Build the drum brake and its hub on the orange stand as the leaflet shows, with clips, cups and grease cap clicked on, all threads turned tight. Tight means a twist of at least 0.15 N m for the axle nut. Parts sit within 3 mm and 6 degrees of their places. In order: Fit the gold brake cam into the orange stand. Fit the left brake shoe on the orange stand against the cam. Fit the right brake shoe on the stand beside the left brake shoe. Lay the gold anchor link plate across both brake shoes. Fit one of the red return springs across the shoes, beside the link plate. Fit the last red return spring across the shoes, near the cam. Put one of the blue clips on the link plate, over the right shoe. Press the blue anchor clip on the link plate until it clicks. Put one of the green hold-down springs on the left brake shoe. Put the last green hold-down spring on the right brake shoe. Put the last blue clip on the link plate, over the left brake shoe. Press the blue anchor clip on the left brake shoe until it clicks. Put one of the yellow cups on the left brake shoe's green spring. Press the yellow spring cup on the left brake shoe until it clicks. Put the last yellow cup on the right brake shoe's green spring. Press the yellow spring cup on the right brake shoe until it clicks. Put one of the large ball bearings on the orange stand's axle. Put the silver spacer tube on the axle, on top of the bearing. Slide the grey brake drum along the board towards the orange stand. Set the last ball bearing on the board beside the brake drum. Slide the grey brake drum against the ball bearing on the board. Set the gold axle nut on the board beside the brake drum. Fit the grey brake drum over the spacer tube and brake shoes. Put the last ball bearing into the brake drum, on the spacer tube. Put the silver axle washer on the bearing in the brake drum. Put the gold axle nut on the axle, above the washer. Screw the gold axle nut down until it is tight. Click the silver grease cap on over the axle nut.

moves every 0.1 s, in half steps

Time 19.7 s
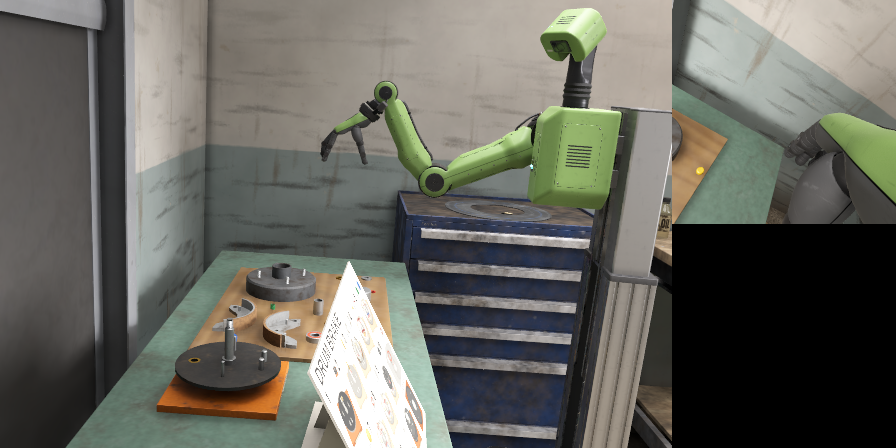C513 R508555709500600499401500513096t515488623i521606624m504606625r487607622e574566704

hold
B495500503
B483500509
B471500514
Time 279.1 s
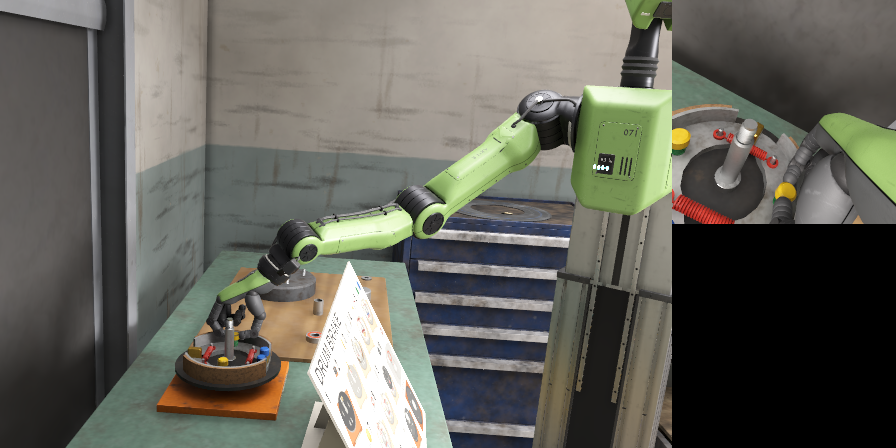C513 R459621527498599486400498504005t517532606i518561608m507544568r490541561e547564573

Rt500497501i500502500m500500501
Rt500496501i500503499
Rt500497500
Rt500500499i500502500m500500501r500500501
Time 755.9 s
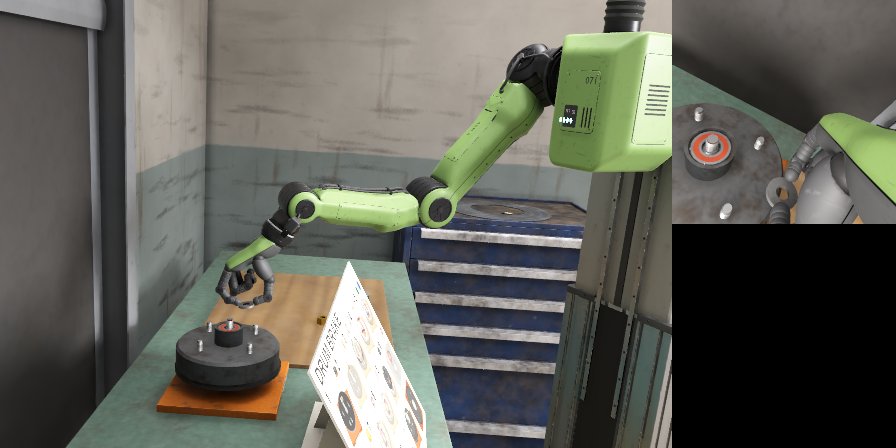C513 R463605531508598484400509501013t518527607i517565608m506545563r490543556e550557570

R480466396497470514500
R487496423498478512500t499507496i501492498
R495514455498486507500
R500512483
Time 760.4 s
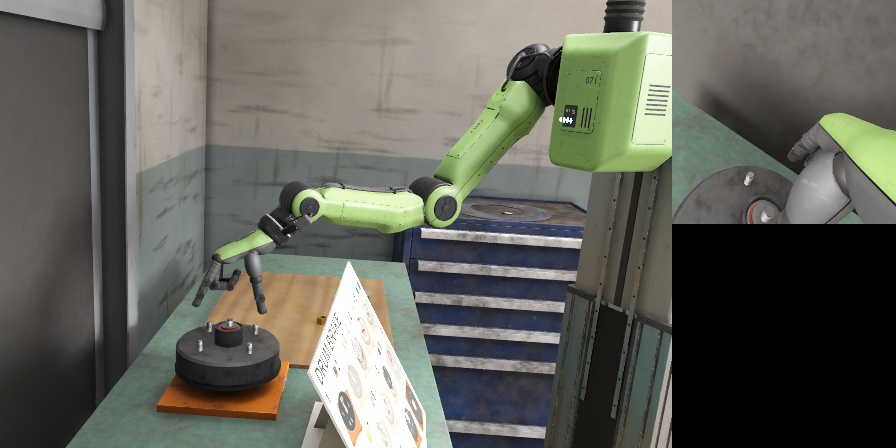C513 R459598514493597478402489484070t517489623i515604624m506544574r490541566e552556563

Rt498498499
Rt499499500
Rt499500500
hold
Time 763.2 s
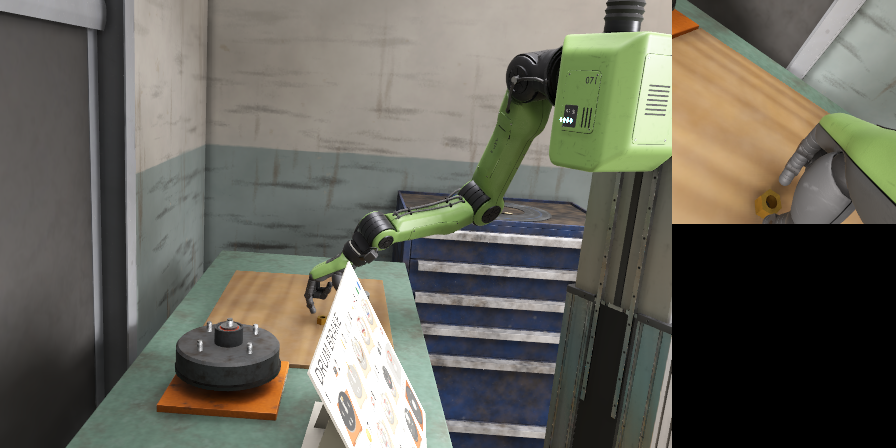C513 R500629593498600502401498515019t515523625i516570625m506544574r490540566e589565624

R499534496499496498500
R500518500
hold
hold
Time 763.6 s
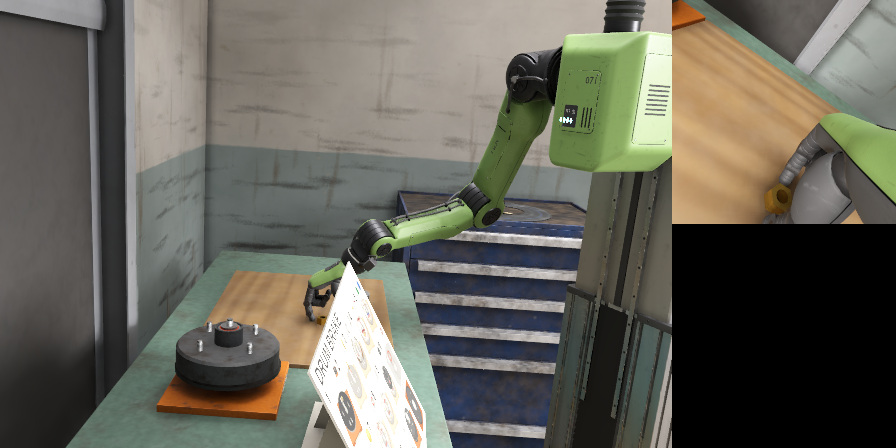C513 R500632593499600502401499514019t515523625i516570625m506544574r490540566e589566621

Rt500506500i499496500
Ri499495500
Rt500506500i500495500
Rt500505500i501494500
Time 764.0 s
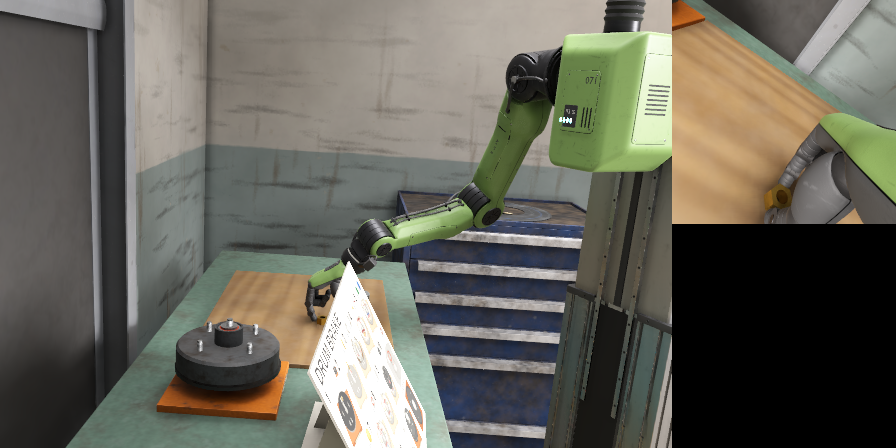C513 R500632593499600502401499514010t515529625i515566626m506544574r490540566e589566622

Rt500501500i500498500
Rt500506498i500493498m500500499r500500499
Rt501512496i502488496m500500497r500500497
Rt502517494i503484494
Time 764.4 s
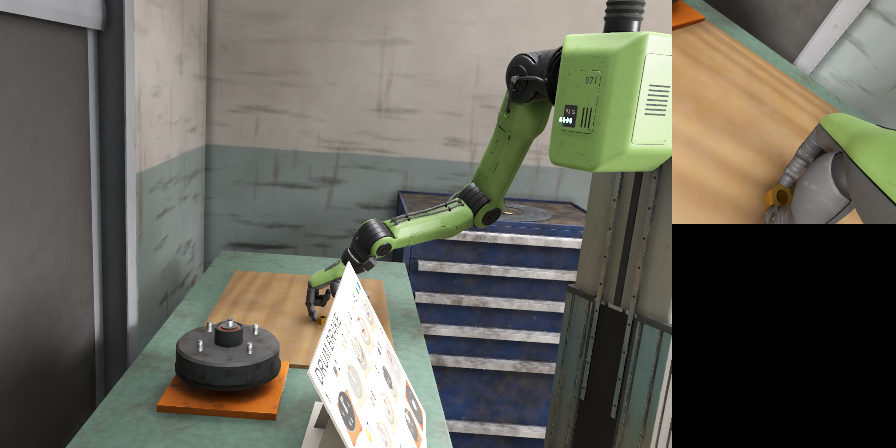C513 R500632593499600502401499514007t515531624i516563625m506544572r490540564e589566622

Rt501516495m500500497r500500497
Rt501517495i502484495m500500497r500500497
Rt501516495m500500497
Rm500500497r500500497
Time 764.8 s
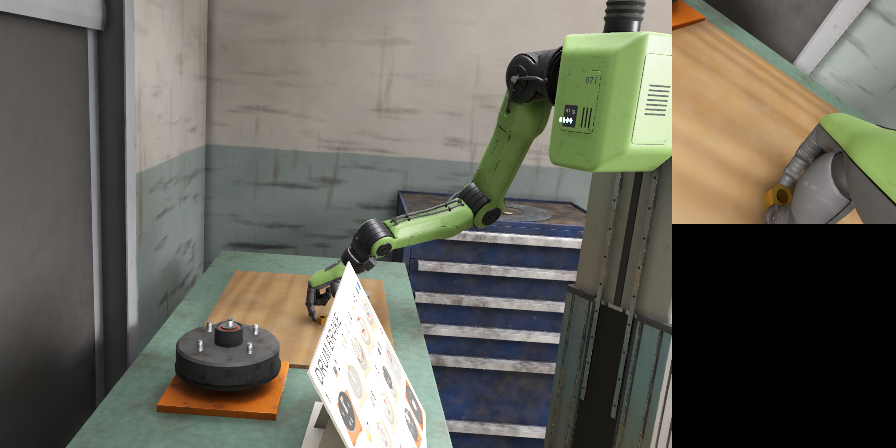C513 R500632593499600502401499514007t515531624i516563625m506544569r490540561e589566622

hold
R500496500m500500497r500501497
R499480498500504500500
R497460497500508500500t502516495m500500497r500501498
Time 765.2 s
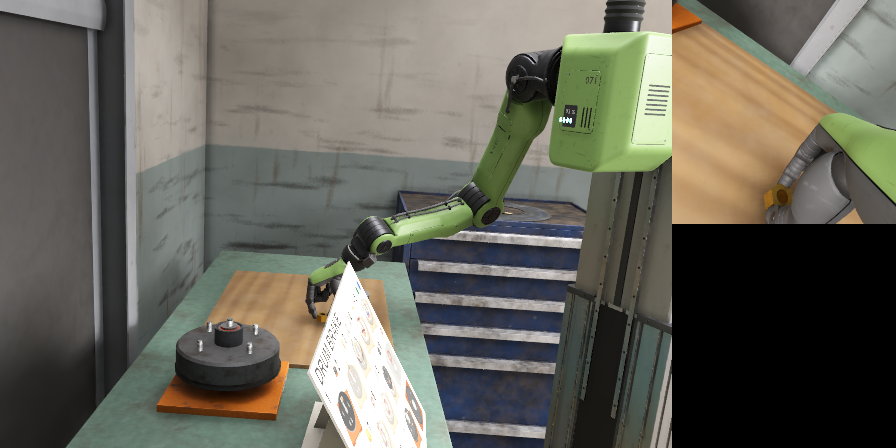C513 R500631593499600502401499515007t515531624i515563625m507544565r490541558e589566622

R487432494500514500500
R478408487502520499500
R466398475501522497500m500501499r500501499
R457402463501518497500
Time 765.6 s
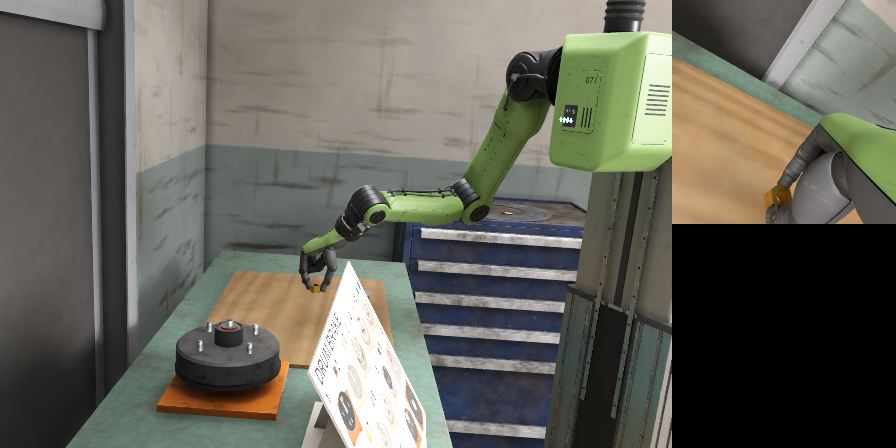C513 R494610589500600502404499529007t515531624i515563625m507544563r490542556e582565622

R443422443500506494500
R431450424497492493500
R428474410497480493500
R431490402496472495500
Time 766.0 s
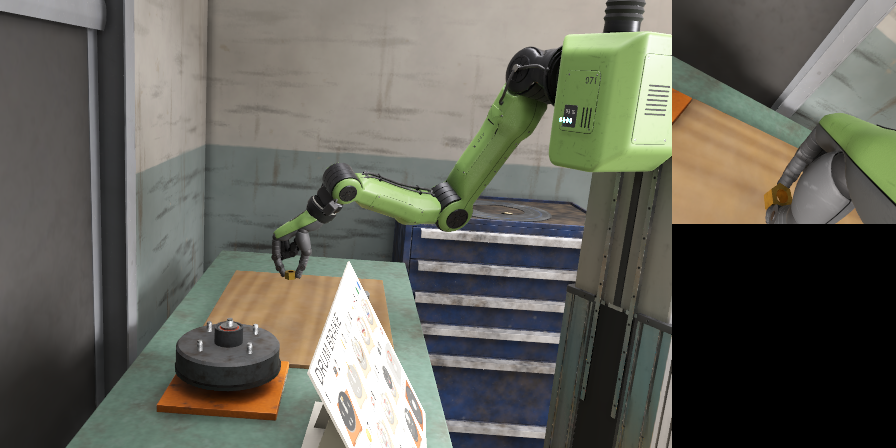C513 R479600572505600501402504521008t515531624i515563625m507545563r490543556e567566604

R438498398497468497500
R446500395497466499500
R450496391496464501500
R456492388497464503500
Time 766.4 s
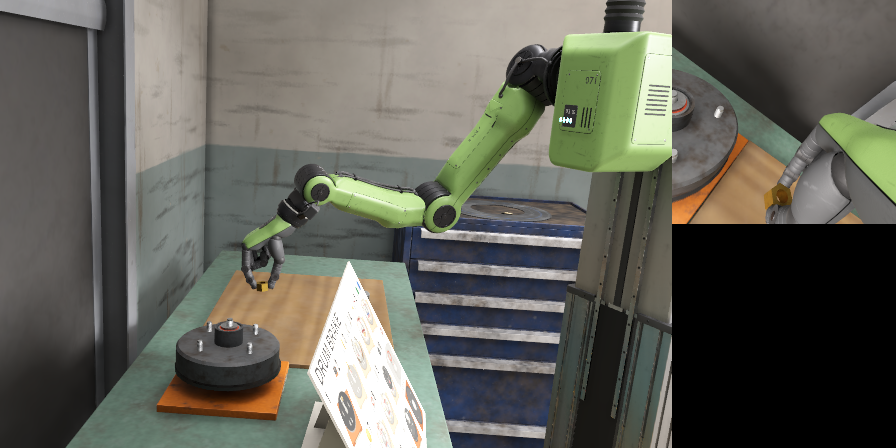C513 R468600549506600500400506495008t515531624i515563625m507545563r490543556e556563584

R462488386498464505500
R467486384498464507500
R473484384499462509500
R482486389499464509500
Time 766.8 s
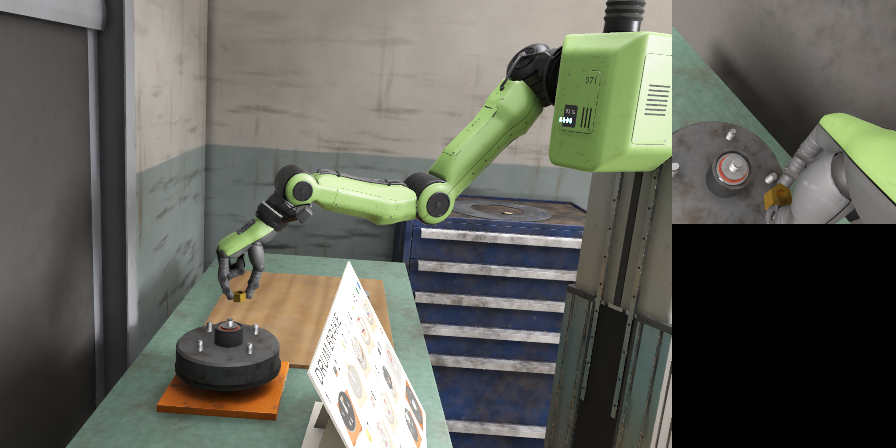C513 R461597527502600501404502471008t515531624i515563625m507545563r490543556e549555567

R490498414501474508500
R495512444500482506500
R500512472
R501504491
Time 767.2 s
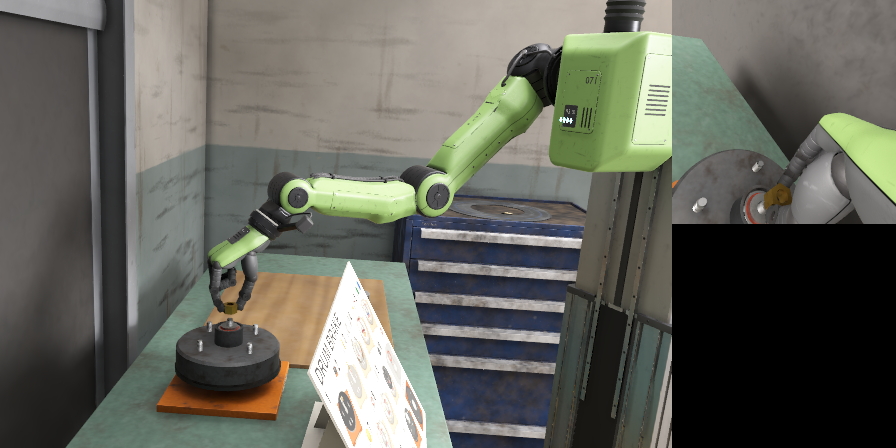C513 R459598513498600501410499457008t515531624i515563625m507545563r490543556e546550559

hold
R500502500500500500500
hold
hold
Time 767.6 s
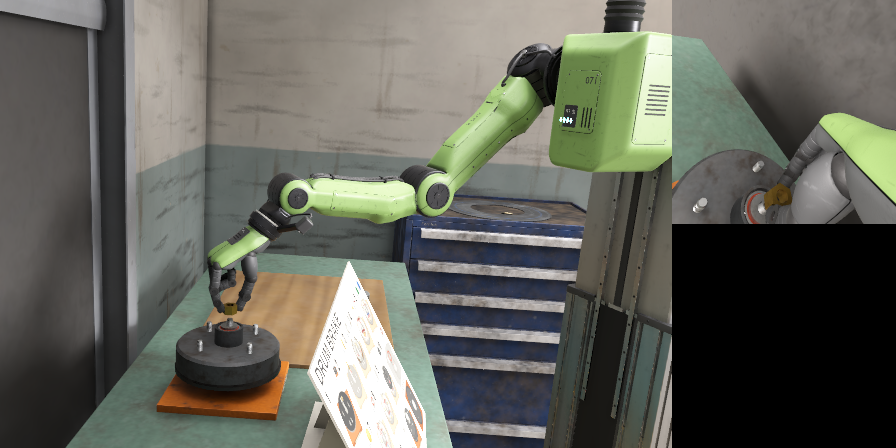C513 R459598513498600501410499457008t515531624i515563625m507545563r490543556e546550558

R500504500499500503500
R500510500499498503500
R502514499
R502514499
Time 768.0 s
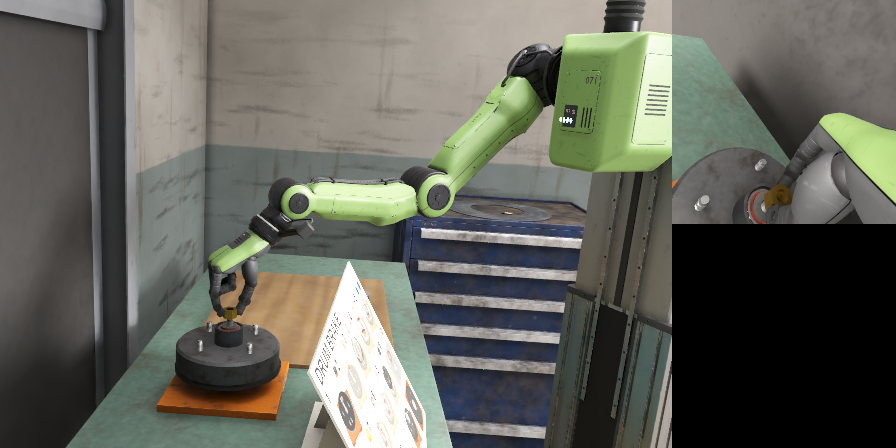C513 R459600513497600501410497457008t515531624i515563625m507545563r490543556e547550559

R500516500
R500514500
hold
hold
R500502500500500500500
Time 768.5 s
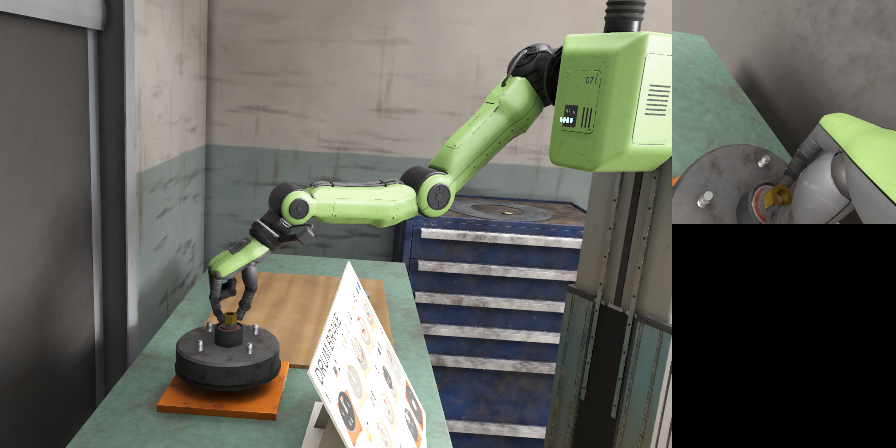C513 R459602513496600501410497457008t515531624i515563625m507545563r490543556e547550559

hold
Rt501508498i501492498
Rt500499500i500499500
Rt500498500i500501500
Rt500497500i500503500
Rt500497500i500503500
Rt500498500
Rm500499504r500499504
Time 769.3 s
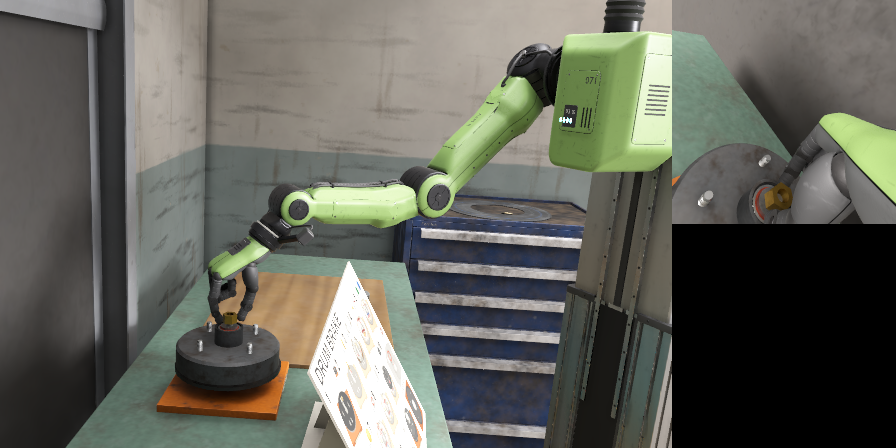C513 R459603513497600501410497457014t515527624i515567626m507545563r490543556e547551559

Rt500499500m500498507r500499505
R509498494500498500500m500498507r500499505
R525496486500494500500m500500504r500499505
R521496498500498500500m500500502r500499505
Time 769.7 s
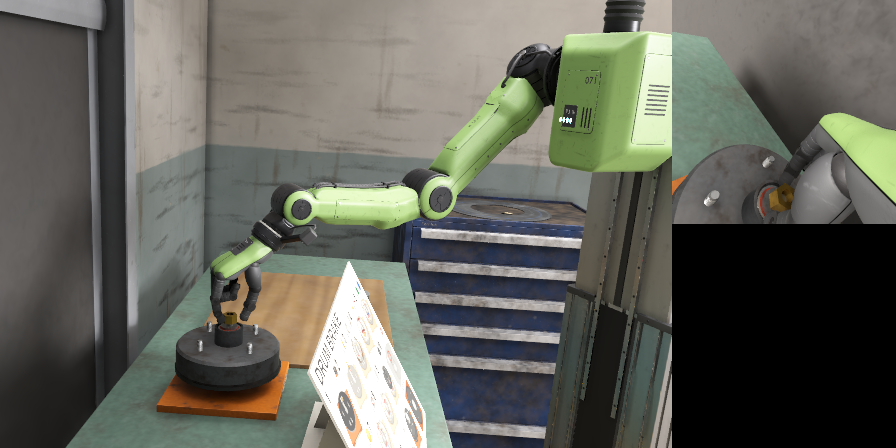C513 R461602512496600501411497455014t515526624i515569626m507543570r490541562e549552558

R498500533500508500500m500500502
R471500541503510501500m500500502
R458502519502506499500m500501503
R469498482500498500500i500495499m500501502
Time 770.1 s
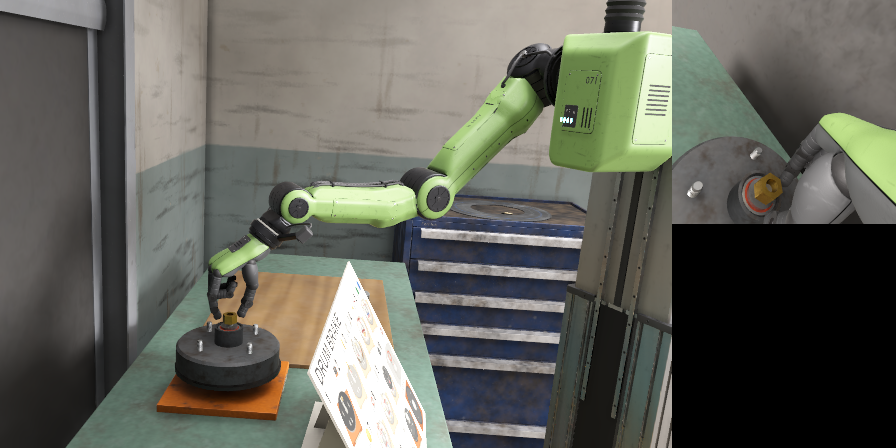C513 R459602517496600502409497458015t515526624i515569626m507543572r490540566e546550560

R502498450498490501500i500499499
R529500454498490501500
R545500482t506504500i500501500
R528500521500502500500t504505500
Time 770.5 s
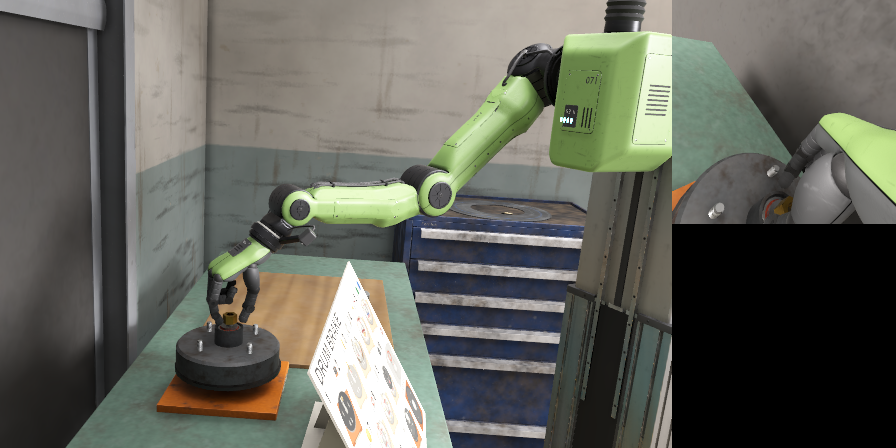C513 R460602509496600500411497454017t514524624i515567625m507544574r490540566e548551557

R498502550502510499500t501501500
R470500544500512500500
R456502519
R471498481500498500500t499500500i499496500
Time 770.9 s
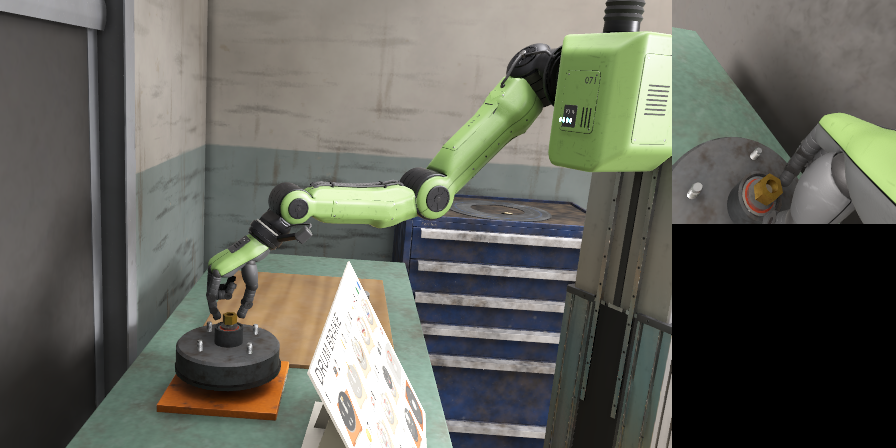C513 R457603516496600501409497459015t516526624i515569625m507544574r490540566e546550560

R502498450500490500500i499499500
R529500454500488500500
R544500485t506505500
R530500521500502500500t505506499
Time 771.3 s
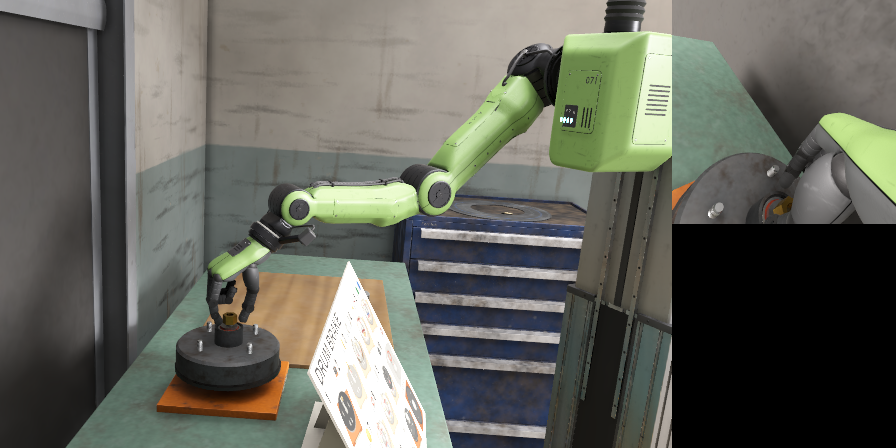C513 R461602510496600501412497453016t514525625i515568625m507544574r490540566e548551557

R498502550500510500500t501501500
R470500544500512500500
R458502519i500495499
R470500479500498500500i501497500
